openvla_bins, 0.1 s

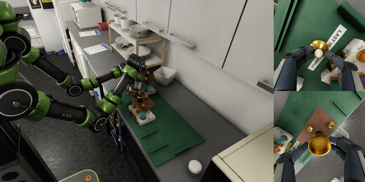R 21 -6 1017, 1 80 60, -33 57 -75, 51, tips 0 -35 146, 12 33 147, -12 33 147. L -52 -10 1321, 0 78 62, 57 -51 64, 30, tips 0 24 145, 12 -23 146, -12 -22 146. Base. Camera 1856, -1 -78 -62

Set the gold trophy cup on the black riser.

128 128 128 128 128 128 72 128 128 128 128 128 128 128 128 128 128 128 128 128 128 128 61 128 128 128 128 128 128 128 128 128 128 128 128
